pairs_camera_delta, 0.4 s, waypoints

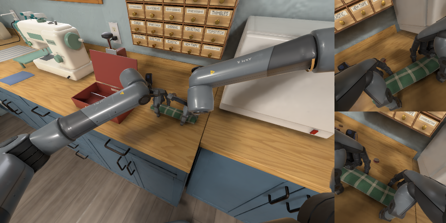R 85 21 599, -22 64 74, 44 -61 66, 45, tips 17 4 124, 27 86 125, 6 44 74, -13 40 66. L -22 -16 637, 20 78 60, -45 61 -65, 46, tips 17 -2 124, 27 -87 125, 6 -44 74, -13 -40 66. Base. Head -8 45. Camera 1333, 0 -71 -71

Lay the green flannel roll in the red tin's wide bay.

R: position x=+1 y=+3 z=+2 rotation rx=-0.2 ry=+0.0 rz=+0.0 grip=-1 thumb thumb_x=+0 thumb_y=+3 thumb_z=+0 index index_x=+0 index_y=-3 index_z=+0 middle middle_x=+0 middle_y=+0 middle_z=+0 ring ring_x=+0 ring_y=+0 ring_z=+0 | L: position x=+0 y=+2 z=+2 rotation rx=-0.1 ry=-0.1 rz=+0.1 grip=-2 thumb thumb_x=+0 thumb_y=-4 thumb_z=+0 index index_x=+0 index_y=+4 index_z=+0 middle middle_x=+0 middle_y=+0 middle_z=+1 ring ring_x=+0 ring_y=+0 ring_z=+1 | base forward=+0 left=+0 turn_left=+0.0
